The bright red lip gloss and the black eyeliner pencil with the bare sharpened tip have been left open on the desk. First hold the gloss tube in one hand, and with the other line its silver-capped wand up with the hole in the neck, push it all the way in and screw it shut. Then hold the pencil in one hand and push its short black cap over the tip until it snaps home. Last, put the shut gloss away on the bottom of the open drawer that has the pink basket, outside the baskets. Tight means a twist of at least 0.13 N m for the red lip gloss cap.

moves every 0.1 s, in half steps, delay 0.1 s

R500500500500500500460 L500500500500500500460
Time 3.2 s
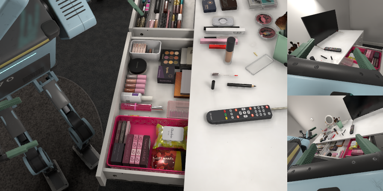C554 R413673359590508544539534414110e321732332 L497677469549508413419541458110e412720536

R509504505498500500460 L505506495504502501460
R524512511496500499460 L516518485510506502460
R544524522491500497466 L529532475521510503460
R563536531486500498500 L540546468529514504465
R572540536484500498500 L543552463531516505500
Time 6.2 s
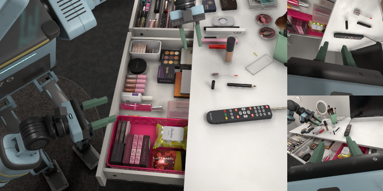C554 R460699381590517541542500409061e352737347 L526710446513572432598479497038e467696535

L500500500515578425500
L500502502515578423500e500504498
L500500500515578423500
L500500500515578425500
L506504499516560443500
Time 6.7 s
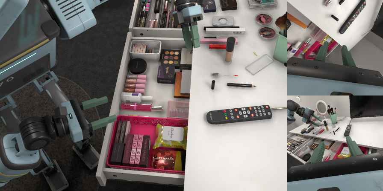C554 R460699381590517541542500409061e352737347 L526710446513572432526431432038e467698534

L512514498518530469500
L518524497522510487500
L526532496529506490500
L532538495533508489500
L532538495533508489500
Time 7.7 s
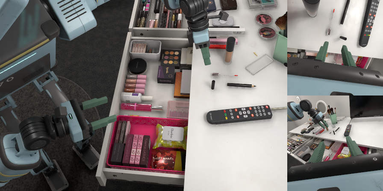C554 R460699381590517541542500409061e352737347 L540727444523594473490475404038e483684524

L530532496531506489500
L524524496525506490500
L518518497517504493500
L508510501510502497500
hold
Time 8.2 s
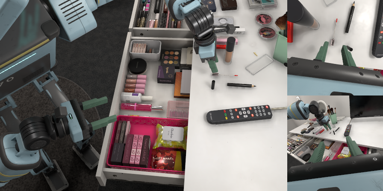C554 R460699381590517541542500409061e352737347 L546733443530595494483499401038e491677515

L500500500
hold
L500500500500500500490
L508512501
L519528503500498500500
L523540503500496500500
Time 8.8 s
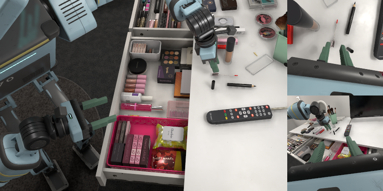C554 R460699381590517541542500409061e352737347 L548735444530595495484500401028e492676514

L518542501
L510540500500498500500
L504534499
L502522500
L500510500
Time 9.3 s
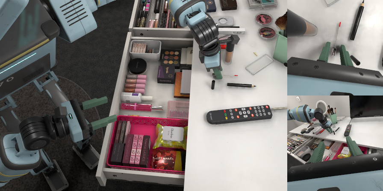C554 R460699381590517541542500409061e352737347 L551746444530595496486500401028e494675510

hold
L500500500500500500472
hold
hold
hold
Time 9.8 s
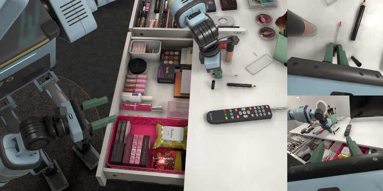C554 R460699381590517541542500409061e352737347 L551746444530595496486500401012e494675510

hold
hold
R509502505 L496476501
R518502509 L490452498
R526502514 L471436484500494502500
R537506519 L453428467501486504500
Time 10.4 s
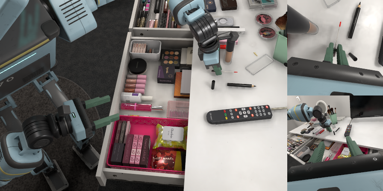C554 R463699383590517541542500409061e355737348 L548737443530595496487500401011e493675512

R546508523 L438436449499480506500
R551508527 L428450440500476510500
R553506526 L426456436500474510500
R553508526 L423456435500474510500e525468450
R548508525 L423456435500476510500
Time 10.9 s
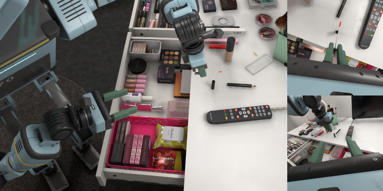C554 R476701390589517541542500409061e363735353 L531724428525597501508499400011e497669504

R544508524 L424458437500476510500
R539506520 L425454434499474508500
R535506517 L423456435499474508500
R533506515 L428458438499476508500e510466434
R533506515 L437462445499478508500e505468441
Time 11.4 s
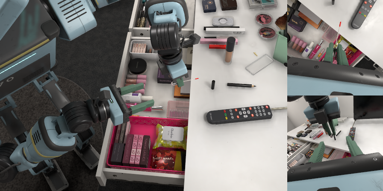C554 R487703395590517541542500409061e372732359 L510711410517598505531499405011e502658487

R533506517 L451472459499482508500e501474453
R528506514e520484501 L468482473499490504500
R520502509e513480490 L486490486498496502500
R513502506e509484491
R507502503
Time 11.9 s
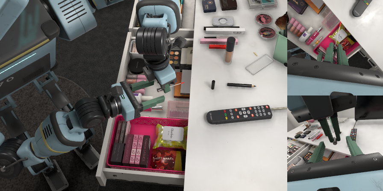C554 R495704399590517541542500409061e377727361 L501705402512599506542500409011e503652476

L500502502
hold
hold
R504502501500500502466
R507506505498500502460
R505504505498500500460
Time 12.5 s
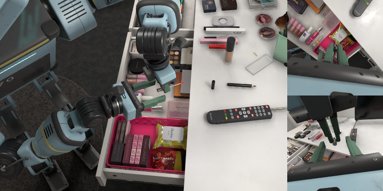C554 R496704399589518541542500409044e379726360 L501706402512599505541500409011e503652476

R500500502500500500464
hold
R500500498
hold
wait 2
L500500500500500500524
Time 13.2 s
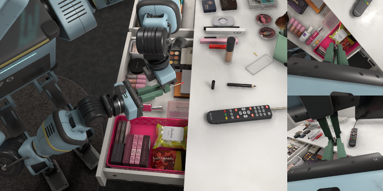C554 R496705400589518541542500409012e379726361 L501706402512599506542500409011e503652476

hold
R500500500
hold
hold
hold
L509492505
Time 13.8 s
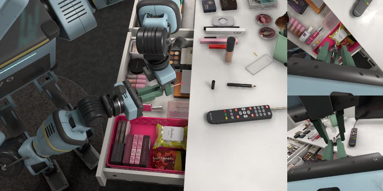C554 R496705400589518541542500409012e379726361 L501706402512599506542500409035e503652476

L522480513500500498500
L537482533501504492503
L553498557502510486500
R491498495 L560518574503514479500
R476496489 L557536580504514475500
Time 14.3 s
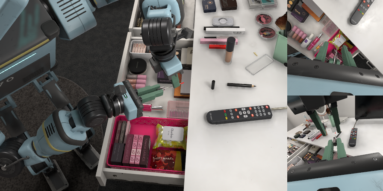C554 R496705400589518541542500409012e378726360 L510704411520598505537498407038e501656488

R456492474500496500500 L550546579504516473500
R437486459500488500500 L548550580504516473500
R434486449500478500500 L550550579504516473500
R443486446500470500500 L550548579504516473500
R452486447500466500500 L550546579504516473500
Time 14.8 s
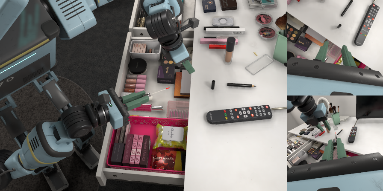C554 R483702392586518548549500413012e370727349 L523715431541591505523494403038e496669506

R458488448500466500500 L551542581504516473500e439566580
R460488449500466500500 L551538581504516473500e429556579
R460488449500466500500 L553536585504516471500
R460488451500466500500 L553528583504516471500
R460488449500466500500 L554524587504518471500
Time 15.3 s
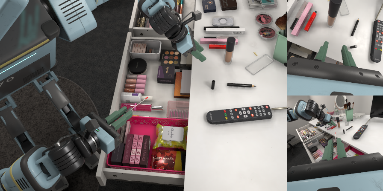C554 R470699376564518575576500435012e365719337 L538728456565576499504495400038e474689531

R460490451500468500500 L551518585504518471500
R465492455500470500500 L549510582504516473500
R472494464500476500500 L540502565503514477500
R480494475500482500500 L529498546502510484500
R488496486500490500500 L516498526501504492500
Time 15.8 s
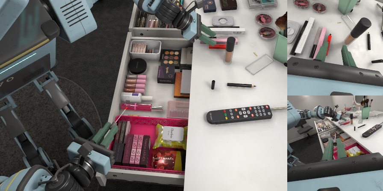C554 R461696365543518588590500456012e367713334 L550731476579561490489499401038e457695541

hold
L500500502500500498500
hold
hold
L512518496500500500484
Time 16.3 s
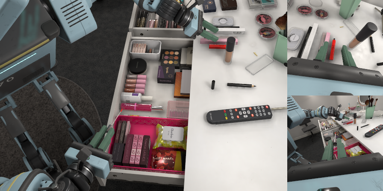C554 R459696363539517590592500460012e368711333 L552731480581557489486500401038e454696542

L523536492
L527542492
L523538492
L512532496498498502500
L504528497
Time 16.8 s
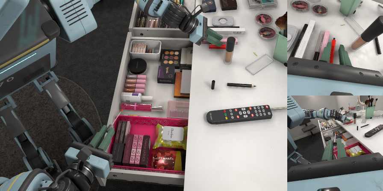C554 R460696363539518590592500460012e368711333 L557739478581557489486500401022e459697539

L500526500500500500500
L500522500
hold
L500504500
hold
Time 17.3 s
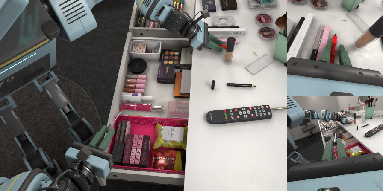C554 R459696363539518590592500460012e368711333 L558745478581557489487500401022e460699538

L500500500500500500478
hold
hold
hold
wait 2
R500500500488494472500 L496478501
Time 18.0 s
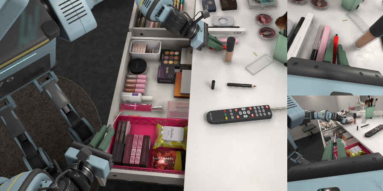C554 R459696363539517590592500460012e368711333 L558745478581557489487500401012e460699538

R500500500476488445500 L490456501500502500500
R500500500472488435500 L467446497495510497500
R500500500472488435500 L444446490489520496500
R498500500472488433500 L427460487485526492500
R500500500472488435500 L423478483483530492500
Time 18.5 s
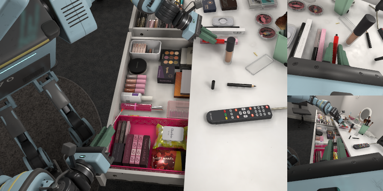C554 R459696363539517590577441478012e369712335 L546733476581554475474494404013e447695544

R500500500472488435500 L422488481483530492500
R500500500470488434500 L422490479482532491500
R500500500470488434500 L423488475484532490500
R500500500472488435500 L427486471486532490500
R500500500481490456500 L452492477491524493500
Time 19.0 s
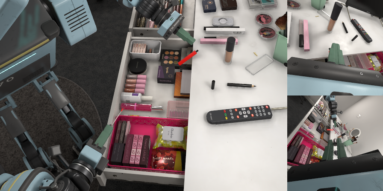C554 R459696363539518590534406503012e370714337 L527730471574543448449484415000e432689549

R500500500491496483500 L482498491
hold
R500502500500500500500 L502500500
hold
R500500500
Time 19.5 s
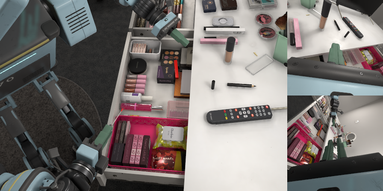C554 R459696363539518590521403510012e371714337 L523729468570540441443483420000e429685550

hold
R500500500 L502498500500504498532
L506494497497510494500
L509490495495518491500
L513486492492526489500
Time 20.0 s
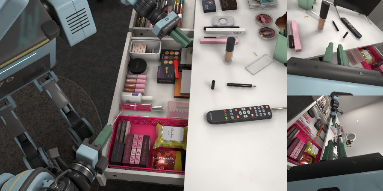C554 R459696363539518590521403510012e371714337 L524728468567536435436483425028e432681550

L513486492494532487500
L511486492496534488500
L505490495503536491500e547458489
L501494496509536493500e533482491
L494500499516532498500e523490492
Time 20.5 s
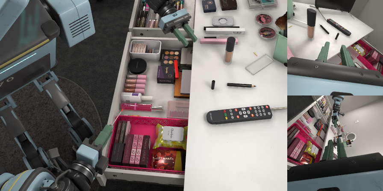C554 R459696363539518590521403510012e371714337 L527725466545531416414490450032e445669548

L488508504523528505500e512494496
L485512506529522508500e502498500
L483516509534516509500e500498500
L479518509534512511500e500496500
L477518511536510511500e498494500
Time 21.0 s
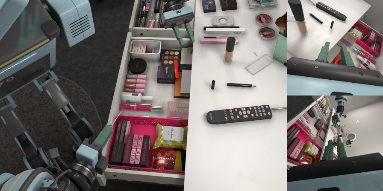C554 R459696363539518590521403510012e371714337 L522728468526555421406494466032e446668547

L478518513536506511500e504494497
L478520513536504513500e504496499
L478520513536502513500e506498499
L476518516538502512500e512498496
L476518516538500512500e514498496
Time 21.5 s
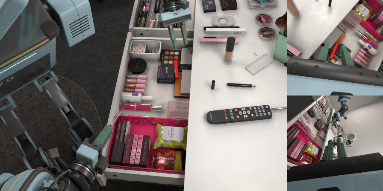C554 R459696363539518590521403510012e371714337 L517732471516579440406495468032e447667547

L476518516536500511500e519500493
L476516516536500511500e521504493
L476516516536498511500e527510490
L476514516536498511500e529516490
L478512513534498511500e531516489
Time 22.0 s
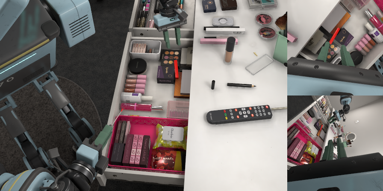C554 R459696363539518590521403510012e371714337 L510736475507595471406496466032e452668545

L482512513527498508500e525512490
L485508508519498505500e519510491
L491504505511474508500e508528499
L496502503503430510500e498564500
Re500502500 L500500500500402510500e494568499
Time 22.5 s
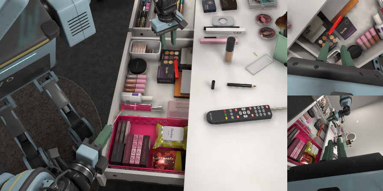C554 R459696363539518590521403510012e371714337 L506739478501599490419495442032e457678543

L500500500498392512500
L500500500498390512500
L500500500500390512500
L500500498500388512500
L500500498500390510500e498500502
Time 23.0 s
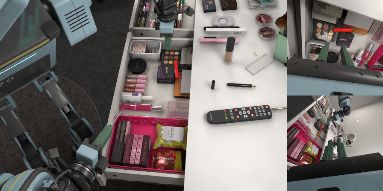C554 R459696363539518590521403510012e371714337 L506738477501599490499490401032e457683543

L500500500500392510500
L500500500500392512500
L500500500498390512500
L500500500498388510500e500502498
L504504499503412508500
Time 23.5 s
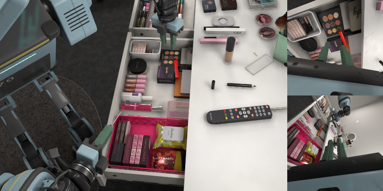C554 R459696363539518590521403510012e371714337 L506738477501599490585494448032e457685543

L507512495509450503500
L513524490516476502500
L518532487524480500500
L520536485528478500500
L518536483526480500500e566494456
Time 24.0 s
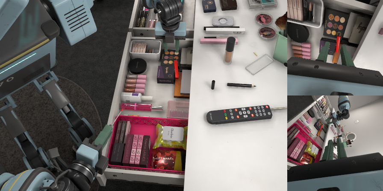C554 R459696363539518590521403510012e371714337 L509744475502600505599499487032e465682539

L516528487522482499500e554502457
L513518490516486500500
L505510495510492499500
L500506498504498499500
L500500500
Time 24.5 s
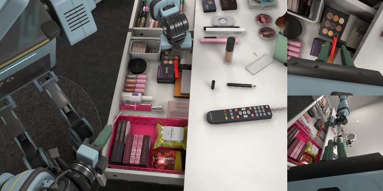C554 R459696363539518590521403510012e371714337 L512750472500598521600500500032e479681529

hold
L500500500
L500510502500500500491
L501524506
L501534510498498500500
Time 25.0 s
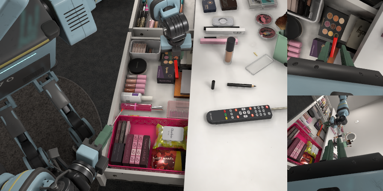C554 R459696363539518590521403510012e371714337 L513753473500598521600500499023e479681529

L501536510
L501532506
L500526502
L500522502
L500520500
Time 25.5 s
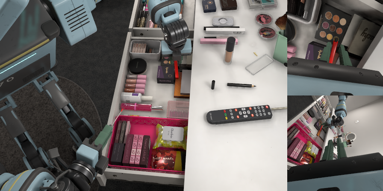C554 R459696363539518590521403510012e371714337 L513761475500598521600500500023e479681528

L500516500
hold
hold
L500500498500500500477
hold
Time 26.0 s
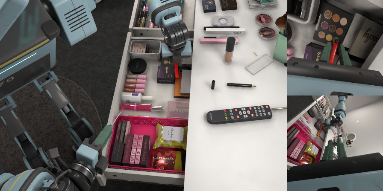C554 R459696363539518590521403510012e371714337 L513763475500598521600500500018e480681528

L500500500
hold
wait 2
L500476500
L500450498
L494428485500506500500
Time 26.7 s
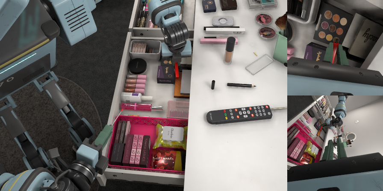C554 R460696363539518590521403510012e371714337 L513759474500598520600500500012e478682529

L485416470502516500500
L474428445502526500500
L465450426500534500500
L464462422500536502500
L467466428500532502500
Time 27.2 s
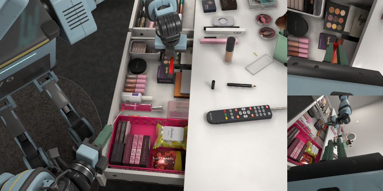C554 R459696363539518590521403510012e371714337 L508742463504598520598499482012e482681525

L474476445500524500500
L482484464500524502500
L491492483503554510500
L497498494507588517500
R500504500495498497500 L500502500507604521500
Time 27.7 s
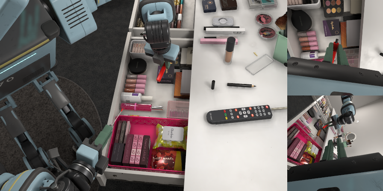C554 R459696363539518590521403510012e371714337 L501736450508598520586503450012e490677516

R500508502489498494500 L500500500507608521500
R501514504482496491500 L500500500507608521500
R500516502478494487500 L500500502509608521500
R502516500476494485500 L500500502509608521500
R502516502478496487500 L500500500507608521500
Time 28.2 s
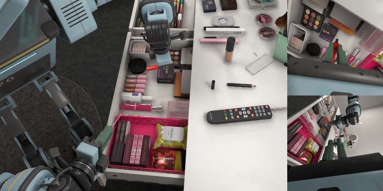C554 R460699363538527589512404524012e371712336 L501736450508598520491520402012e490678516

R500512502485496492500 L500500500507608521500
R500508500491498495500 L500500500509608521500e504494497
R500504500495498497500 L500500500509608521500
L499500496507602519500
L491494481498568512500
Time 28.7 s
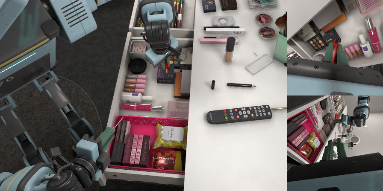C554 R460701363537534586505406535012e371711336 L501736450508598520415517450012e490677516

L482484462491534507500
L473476439483522507500
L464472422477524506500
L459468415475526506500
L457466413475526508500e523480462
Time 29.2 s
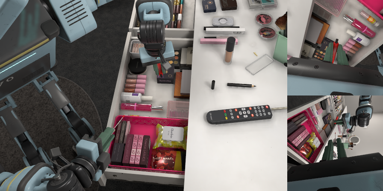C554 R460701363537534586505406535012e371711336 L496732437506600506401507489012e493674512

Re502502498 L459466415475526508500e520484461
L457466413473528508500e520484459
L456466412473528508500e520480457
L457466415475526508500e518478457
L459466415475526508500e517482453
